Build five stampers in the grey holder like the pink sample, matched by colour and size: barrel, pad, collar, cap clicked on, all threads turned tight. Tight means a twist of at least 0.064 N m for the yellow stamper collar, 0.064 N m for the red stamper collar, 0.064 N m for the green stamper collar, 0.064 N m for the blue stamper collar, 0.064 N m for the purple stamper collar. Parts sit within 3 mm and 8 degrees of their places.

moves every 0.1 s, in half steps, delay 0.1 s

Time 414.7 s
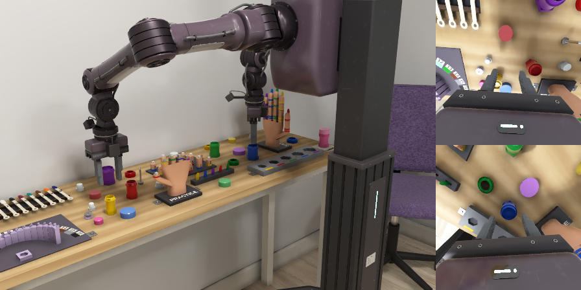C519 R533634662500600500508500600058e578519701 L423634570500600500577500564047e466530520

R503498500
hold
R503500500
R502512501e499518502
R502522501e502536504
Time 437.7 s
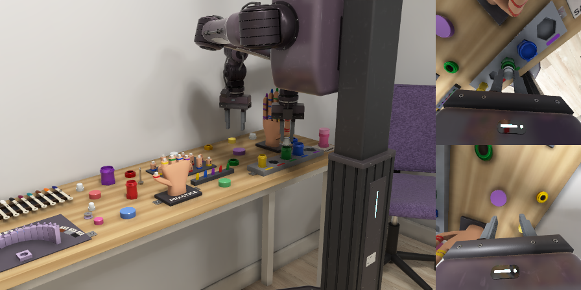C519 R518631688500600500407500538048e579522702 L561631652500600499599500486021e497536630

R501476498500514500494 L500510497
R501452498500530500500 L500520494
R505434504502548501500 L500518494503500500500
R508426512500566500500 L500512497
R516434527500576500500 L501510498
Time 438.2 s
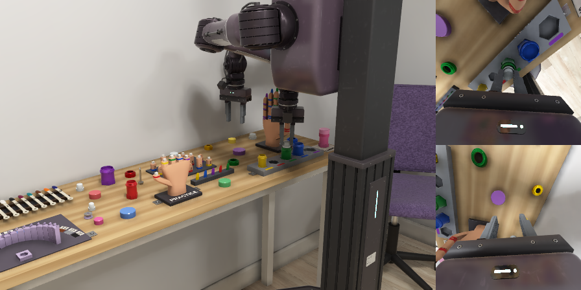C519 R518617690500600500427500568042e584517704 L561635652500600500599500486021e497538630

R526454543500580500500e536490513 L501510498
R533480557500584500500e539492513
R538498567500586500500e536494510
R543514573498586499500e538508511 L500500497
R543524579500580500500e535522512
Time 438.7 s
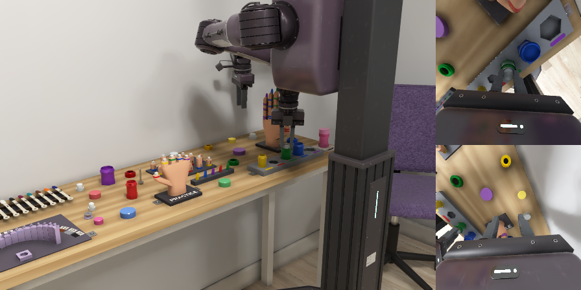C519 R527612704500600500490500600042e596516708 L561637652500600500599500486021e497539630

R543538573501556498500
R538548564501528498500
R528564548500510500500
R518574534
R511576518
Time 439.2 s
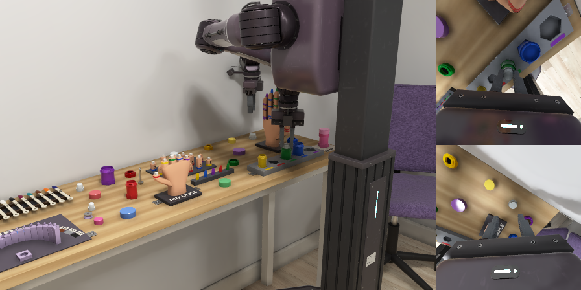C519 R536627722500600499526501596042e601525709 L561637652500600500599500486021e497539630

R505568504503500500500
R500552497
R500532497
R500514497
hold
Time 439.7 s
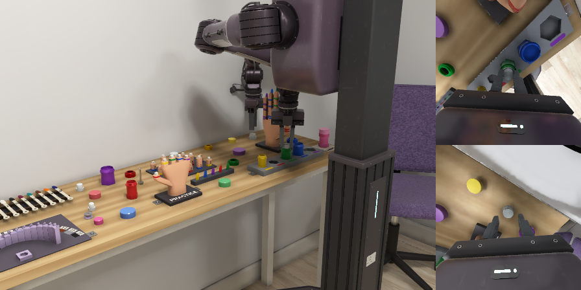C519 R537641724500600500526500596042e598532709 L561637652500600500599500486021e497539630

hold
hold
hold
L500500497500500500510
hold
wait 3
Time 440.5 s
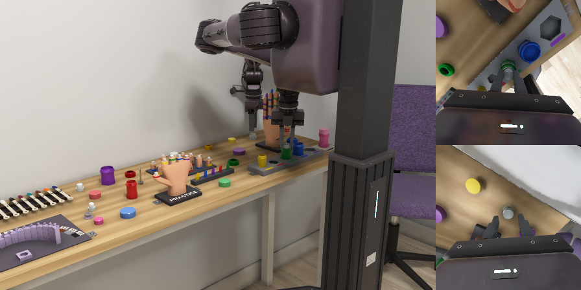C519 R537642724500600500526499596042e598532709 L561637652500600500599500486031e497539630

hold
R500500497 L500496497
R500512497 L497480497500502500500
R500522497 L488462495500504500532
R500526497 L459460486
R500524497 L429468479
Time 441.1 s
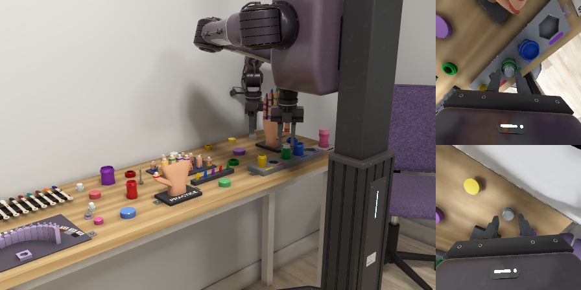C519 R537646724500600500526500596042e597535708 L557631651500600500599500484031e493535628

R500518497500500500500 L403480472500498500500e415472448
R500510497 L388492467500496500500e411474434
R500504497 L382498465e413478423
L384500464e417480413
L384498464e426478408
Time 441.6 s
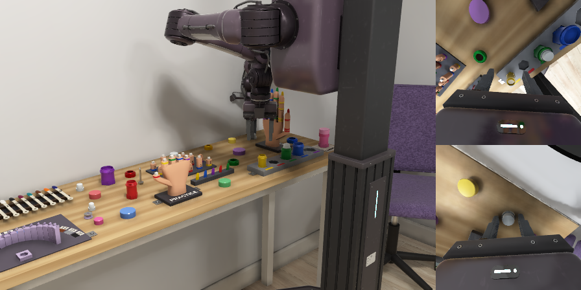C519 R537649724500600500526500597042e596537708 L530628643500600500599500486063e469529609

L382498465e437476404
L382500465
L381500467
L382500465
L382498465e477482410
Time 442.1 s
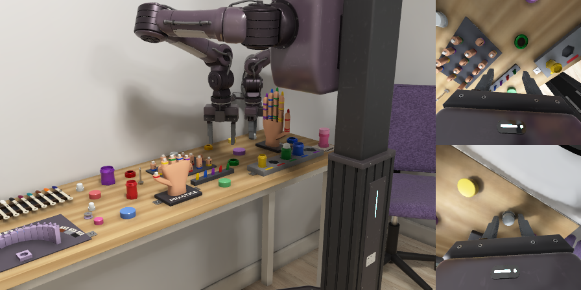C519 R537649724500600500526500596042e596537708 L497628634500600500599500486063e455524581

L384498466
L384498466
L384500466
L384500466
L384498466e501510453
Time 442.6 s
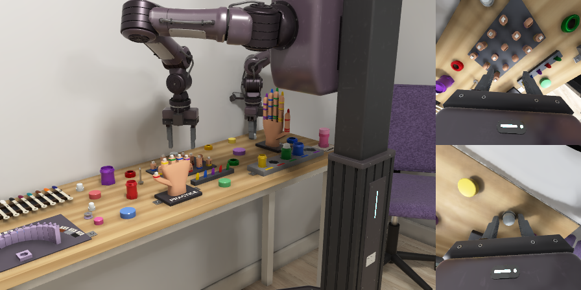C519 R537649724500600500526500596042e596537708 L464628625500600500599500486063e453522560

L384498466e502512467
L384498466e502502483
L384498466e500498494
L388500467e498498509
L394504470
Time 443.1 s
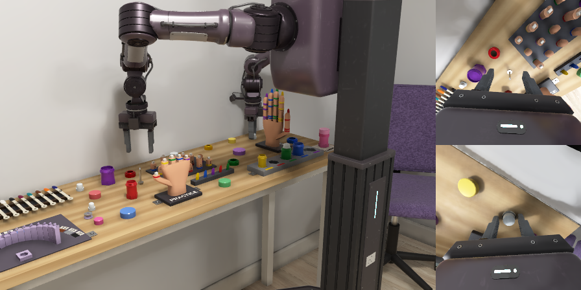C519 R537649724500600500526500596042e596536708 L429628615501600500599499486063e453523554

L410510476
L430518480e497524529
L458522488e498528524
L484522491
L498512499
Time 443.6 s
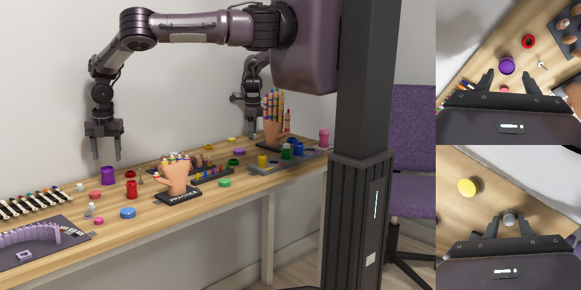C519 R537649724500600500526500596042e597537708 L412633610501600500599499485063e453528559

hold
hold
L503498500
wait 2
R504498501 L506496500
L507496501
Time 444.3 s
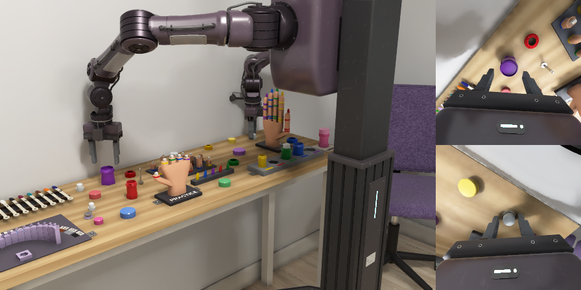C519 R537649724500600500526500596042e597537708 L412634610500600500599500486063e453528559

hold
hold
hold
R503500500499500502481
hold
hold
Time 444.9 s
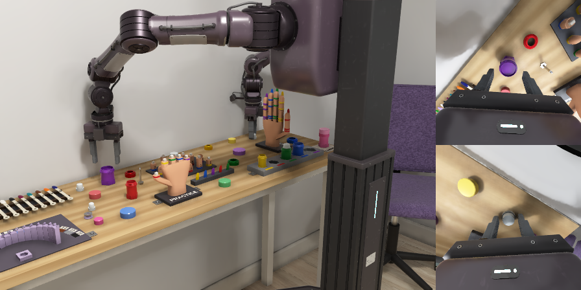C519 R537649724500600500526500596042e597537708 L412634610500600500599500486063e453528559

R503498500
hold
hold
R503486500 L503504500
R503466500 L503516500
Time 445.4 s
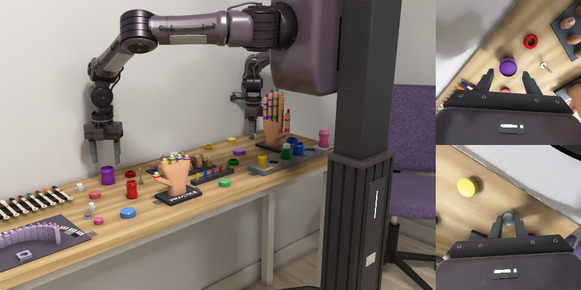C519 R537648724500600500526500596025e597536708 L412635611500600500599500486063e453528559

R500440497 L503524500
R499418492e512454505 L503524500
R494412482500498500500e507452504 L503522500
R488420468e498460499 L504520498
R478434449 L503518497
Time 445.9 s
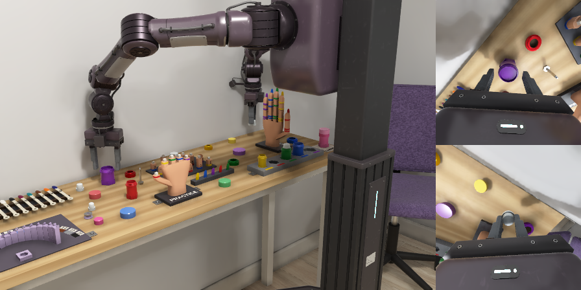C519 R535628720500600500525500597025e601525709 L412642611500600500599500486063e453531562

R469448431500498500500 L503510500
R461464414500496500500 L503504500
R453474402
R452482396498498499500e436496482
R457484397498496499500e433476477
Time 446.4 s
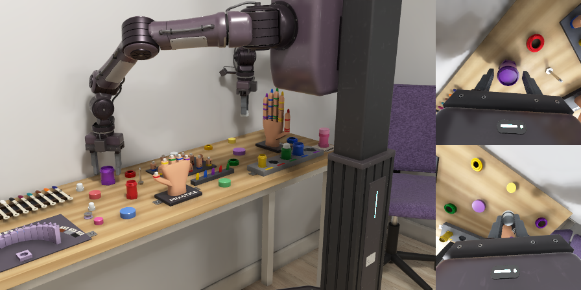C519 R525619699500600500524500597025e592522707 L412644611500600500599500486063e453532563

R467482403e443476477 L503498500
R482482411500498500500e457490482
R501486422499498502500e474498488
R519488432499498502500e488482492
R537490445e498476496
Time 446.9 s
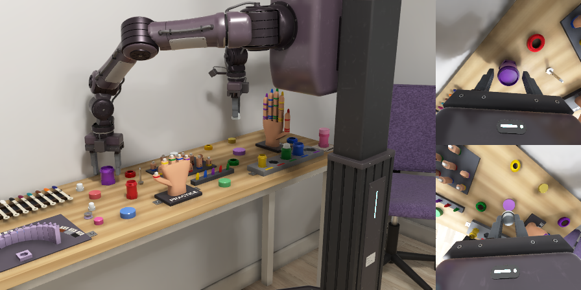C519 R520614673500600500521500598025e582517703 L412644611500600500599500486063e453532563

R555492455500498500500e515486505
R572494465e535494514
R590496475500496500500
R605496485
R617498490
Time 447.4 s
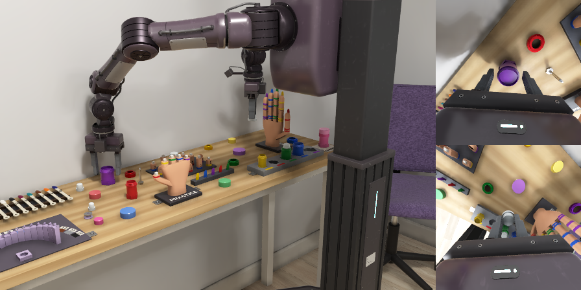C519 R538613664499600500519500598025e594515707 L412644611500600500599500486063e453533563

R617502492498498499500
R610508494498496499500e585504512
R595520494
R576536494500498500500e566536506
R558552497
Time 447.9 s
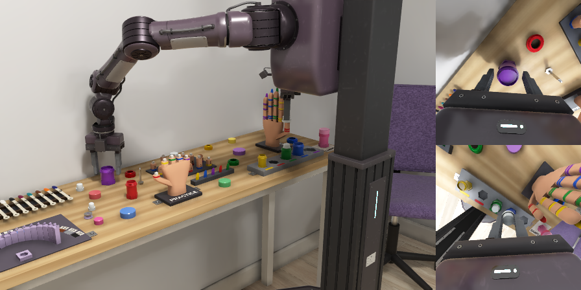C519 R568618662499600500517500599025e616519710 L412644611500600500599500486063e453532563

R537562500
R520558501
R510544501
R504526498e502522501 L501498498
R501510498e501514498
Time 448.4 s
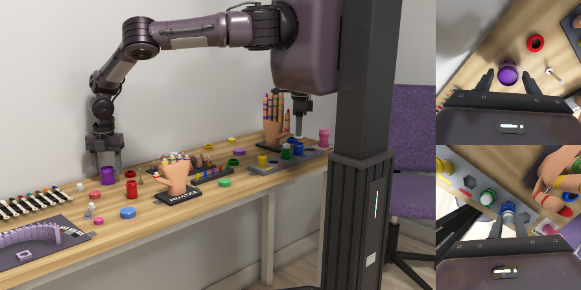C519 R573631663500600500516500599025e620529710 L412644611500600500599500486063e453532563

hold
hold
R504508498
R504518498
R504518498
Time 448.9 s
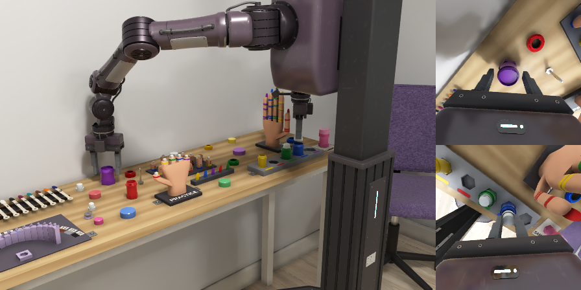C519 R573633662500600500517500599025e620531710 L412644611500600500599500486063e453532563

R501514498500498500500
R501512498
R503510500
hold
hold
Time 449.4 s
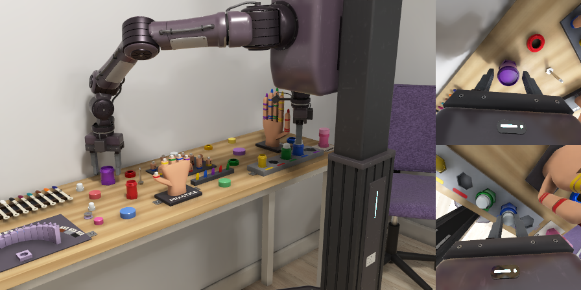C519 R573636662500600500516500599025e619532710 L412644611500600500599500486063e453532563

hold
R501498498500500500510
hold
hold
hold
hold
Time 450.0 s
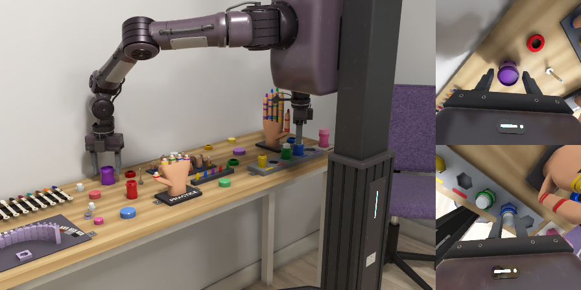C519 R573636662500600500516500599035e619532710 L412644611500600500599500486063e453532563

hold
R502490501500500500521
R500470500
R487456497
R470456492
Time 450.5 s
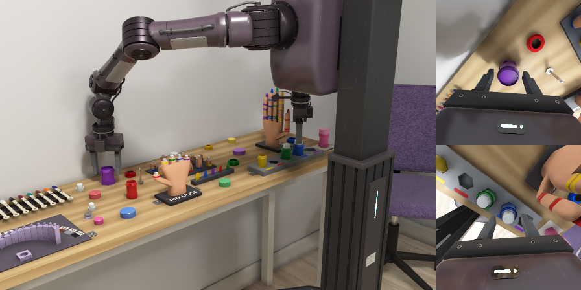C519 R572631662500600500516500599056e618530710 L412644611500600500599500486063e453532563

R445474487
R421498482e402498495
R412516480500486500500e397506491
R416522481500462500500e408510484
R432522484499440502500e428506480
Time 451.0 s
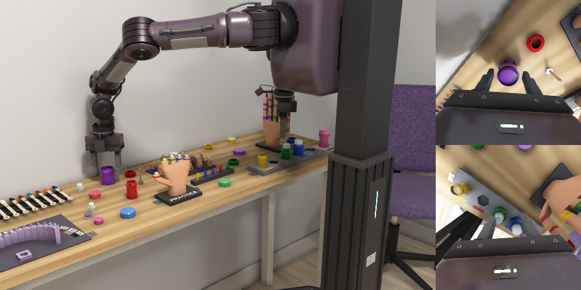C519 R551630658501600500502500600056e595529708 L412644611500600500599500486063e453532563

R445520487499422502500e437500478
R452518491500412503500e443494480 Le500508506
R457514492502410501500
R460512492500410500500
R461514490500410500500
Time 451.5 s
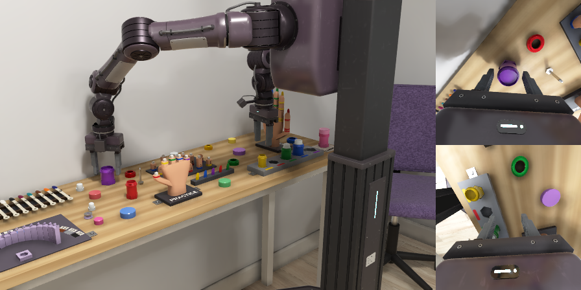C519 R538635655501600500435500576056e579528702 L412644611500600500599500486063e453533563

R461512493499410502500e456484475
R462512492499412502500e454482471
R462514492502412501500e452488467
R460514492502410501500e455488467
R455514491499412502500e453488460
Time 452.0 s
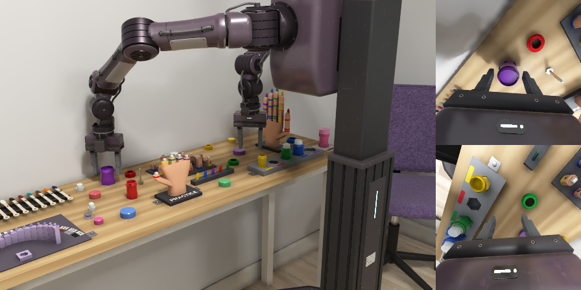C519 R526640653501600500400501492056e567524694 L412644611500600500599500486063e453533563

R451516490499414502500
R455514491500428500500
R467510493500450500500
R481506494499472502500
R494502498
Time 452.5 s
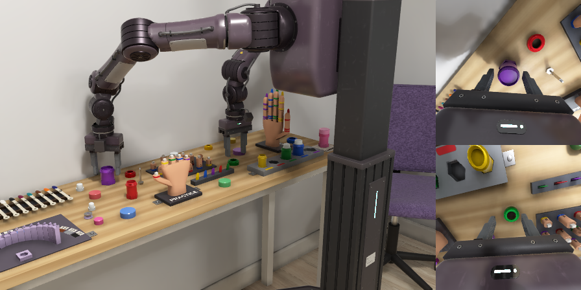C519 R515643650501600500421500439056e557523685 L412644611500600500599500486063e453533562

hold
hold
hold
R503510500
R503524500502500501500e499530502
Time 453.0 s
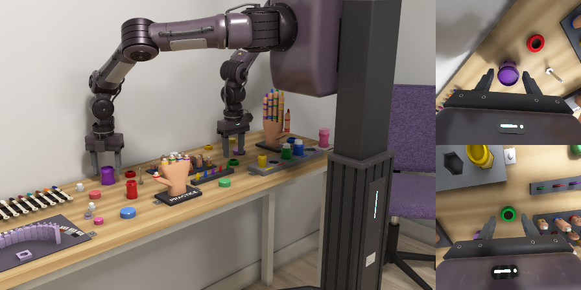C519 R514644650500600500421500439056e557524685 L412644611500600500599500486063e453533562

R503528500e502542504
R502526501e500534500
R502520501e498528499
R502512501e500522500
Re502514501
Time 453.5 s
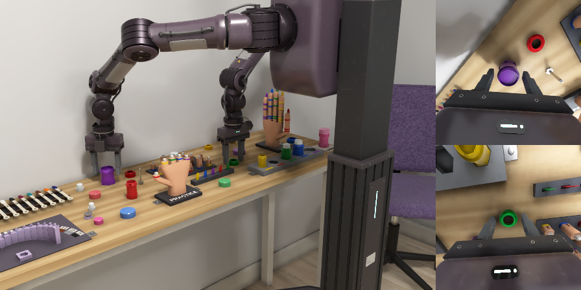C519 R514651650500600500421500439056e558532686 L412644611500600500599500486063e453534562

hold
hold
hold
R503498500500500500479 L503498500500500500479
hold
hold
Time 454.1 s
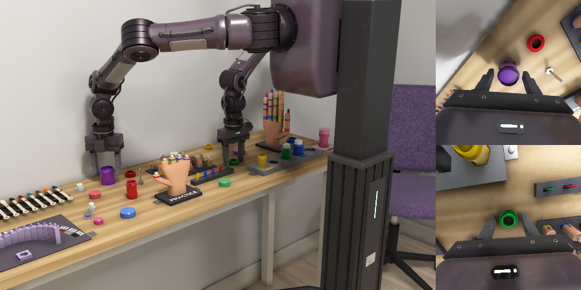C519 R514651650500600500421500439051e558532686 L412644611500600500599500486050e453533562

hold
hold
hold
R506488500 L503488500
R513470500500500500495 L506470502
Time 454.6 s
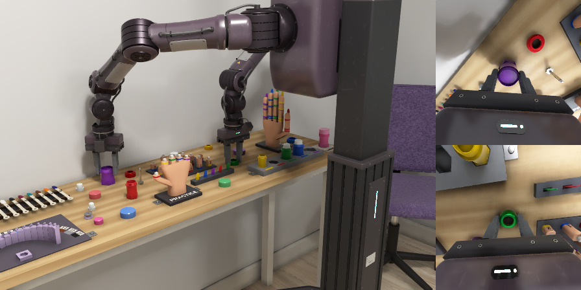C519 R515649651500600500421500439040e559532686 L412642611500600500599500486046e453533562

R533450502 L511448509
R561434505 L515430516
R584426509 L521426521
R597426510e564440545 L521434521
R593432508e562444535 L516448519
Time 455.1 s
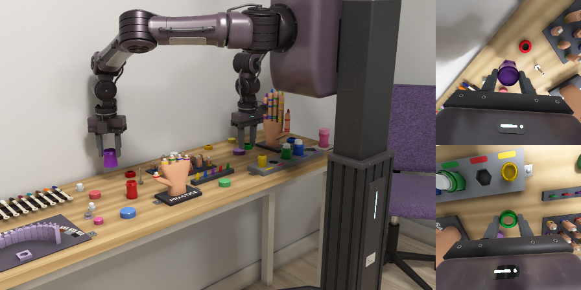C519 R532632652500600500421500439040e571518697 L416627615500600500599500486046e453526558

R577442505 L511464512
R560456504 L506480505
R541470504 L503490503
R524484502
R510492501
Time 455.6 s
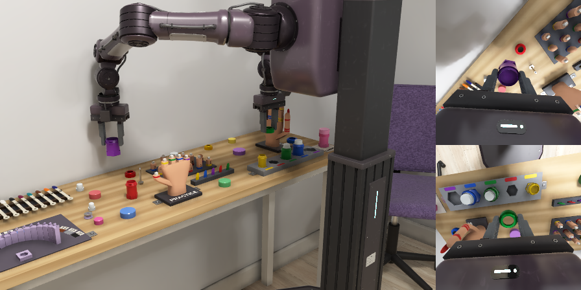C519 R546622654500600500421500439040e583510702 L417622617500600500599500486046e453524559

R504498498
hold
hold
B497497500
B490489501
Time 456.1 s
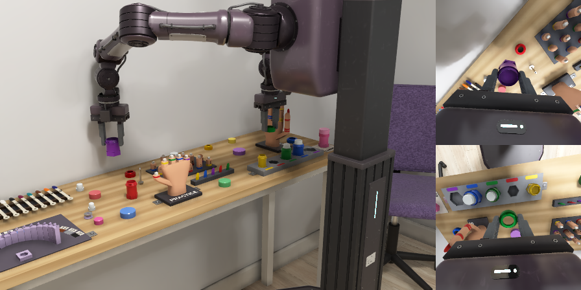C519 R546622654500600500421501439040e584510702 L417622617500600500599500486046e454524558

B481478501
B472468501
R513498500500500503500 B465461502
B463457502
B464458502
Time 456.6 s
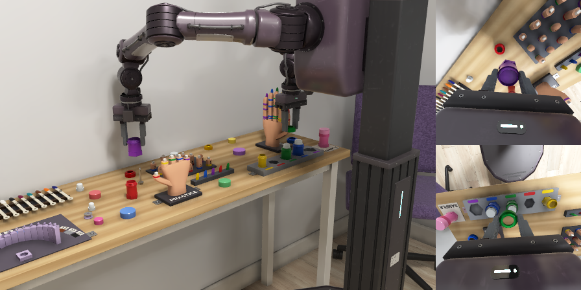C519 R571622653500600500421500438040e607510702 L441621616500600500599500486046e477524557

B468464502
B475472502
B484482501
hold
hold
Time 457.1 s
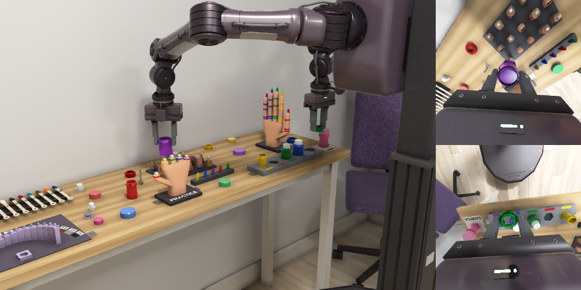C519 R588622653499600500422500438040e624510701 L459621615500600500599500487046e495524557

hold
hold
hold
hold
hold
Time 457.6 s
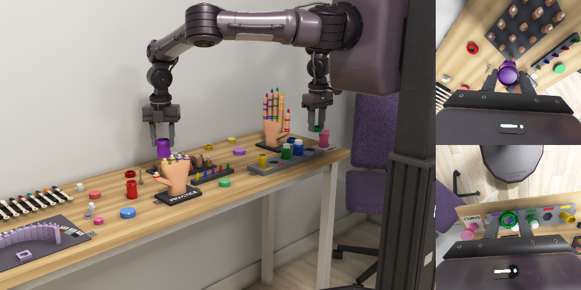C519 R587622652500600500422500438040e623510701 L458621615500600500599500487046e495524556

hold
hold
hold
R487504499500470500500
R474508499500440500500
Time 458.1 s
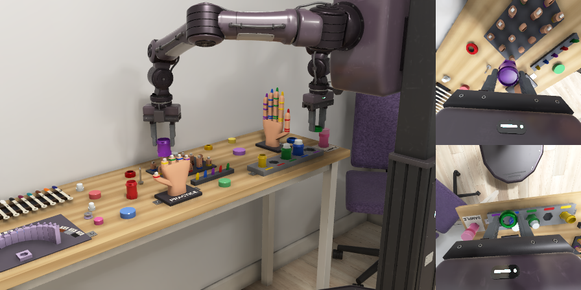C519 R585623653500600500432500426040e622510701 L458622615500600500599500487046e495524557

R470510498500424500500
R470510498499418502500e470490479
R472510499499414502500e470484476
R474508499502412501500
R476508500502412501500
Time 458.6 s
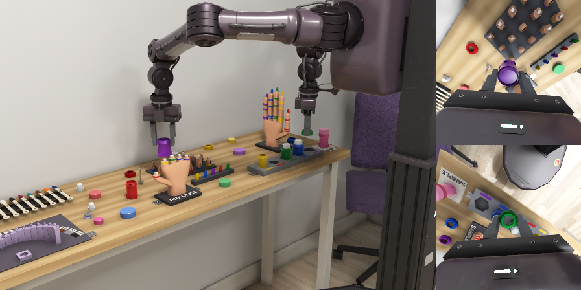C519 R576625652500600500506500400040e614507695 L458622615500600500599500487046e495524557

R477508499499414502500
R477506499499414502500
R477506499500412500500e471482469
R477508499500412500500e468482464
R474508499500412500500
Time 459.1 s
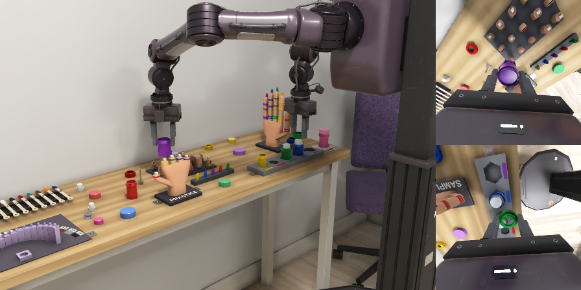C519 R569628652500600500578500438040e606502687 L458622615500600500599500487046e495524557

R472508499500412500500e477506480
R472510499500416500500e481514486
R474510499499430502500e481514486
R477508499499448502500e487516494
R487504499500472500500e495518503
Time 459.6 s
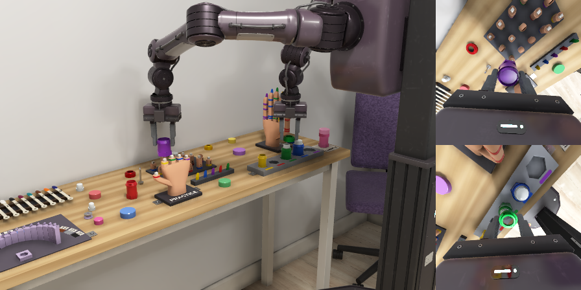C519 R561631652500600499600500497040e601504683 L458622615500600500599500487046e495524556

hold
R503498500
R503498500502500501500
hold
hold
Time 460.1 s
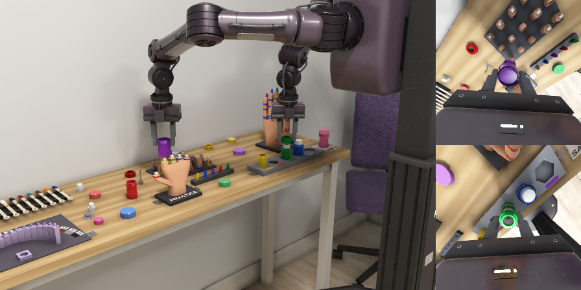C519 R561631652500600500600500499039e601505683 L458622615500600500599500487046e495524556

R503510500
R504520501
R503522500
R503520500e498528509
R504516498e501530511
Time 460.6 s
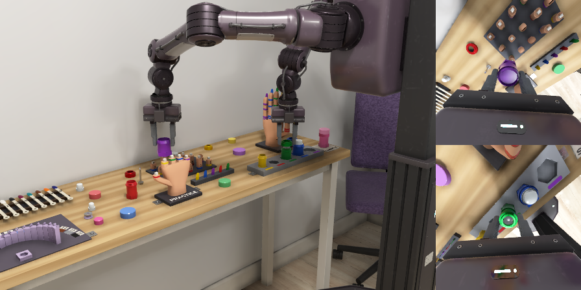C519 R561636652500600500600500499039e600510684 L458622615500600500599500487046e495524556

R503510500e502524510
R503506500
R503506500500504500500
R503504500500526500500
R503502500500554500500
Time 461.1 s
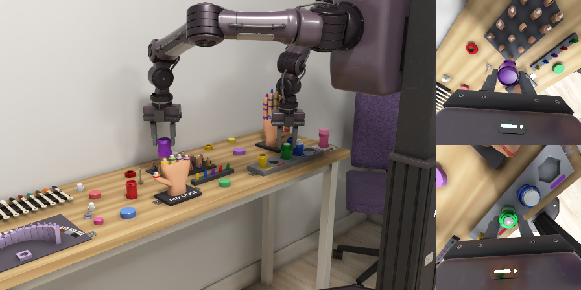C519 R561637652500600500600500490040e601514686 L458622615500600500599500487046e495524556

R503502500500580500500
R503502500499598502500
R504502498499606502500
R504502498500608500500
R504502498500608500500
